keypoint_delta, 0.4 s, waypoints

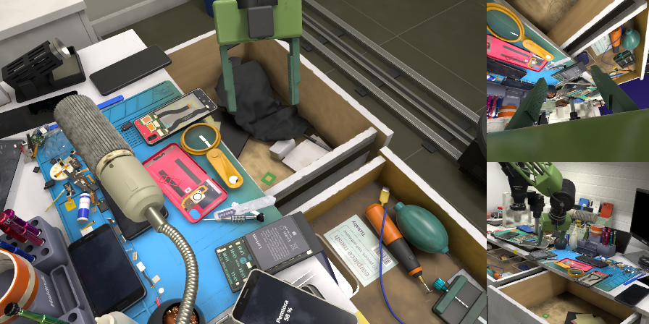R 9 382 368, 5 86 -50, 99 0 11, 80. Camera 610, -4 83 56, 100 5 0

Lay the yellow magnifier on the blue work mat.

R501497500501502502501501501
